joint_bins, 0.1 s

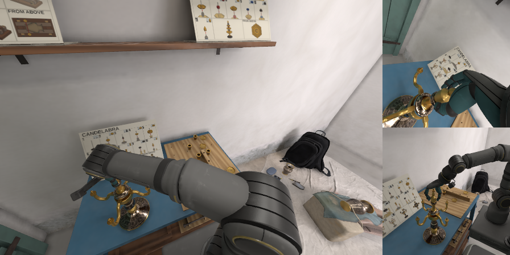R joints -32 -5 16 107 -20 47 37, 364 294 286, 0 0 -100, 93 36 0, 31, tips 13 18 104, 20 61 105, 5 62 105. Torso joints 458. Base. Camera 21 128 707, 76 -29 -59, -36 -93 0

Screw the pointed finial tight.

125 128 115 128 162 123 69 78 128 128 128 128 128 128 128 128 128 128 128 128 128
